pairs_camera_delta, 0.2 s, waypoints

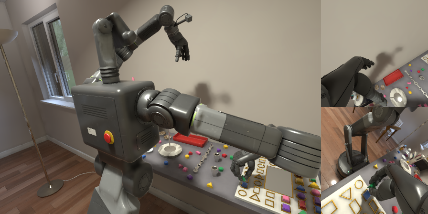R 359 305 711, 9 95 29, -97 3 22, 8, tips 14 34 124, 24 55 126, 6 58 125, -10 42 56, -22 41 51. L 117 -255 863, 9 95 29, -58 29 -76, 96, tips 15 12 123, 21 -106 124, 4 -106 125, -13 -107 122, -28 -104 102. Base. Camera 608, -9 -95 -29

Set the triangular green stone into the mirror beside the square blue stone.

R: position x=+24 y=+23 z=-37 rotation rx=-0.4 ry=-4.4 rz=-1.2 grip=-8 thumb thumb_x=+2 thumb_y=+10 thumb_z=-2 index index_x=-2 index_y=-7 index_z=-3 middle middle_x=+0 middle_y=-4 middle_z=-1 ring ring_x=+0 ring_y=+0 ring_z=+0 little little_x=+0 little_y=+0 little_z=+0 | L: position x=+0 y=+0 z=+0 | base forward=+0 left=+0 turn_left=+0.0
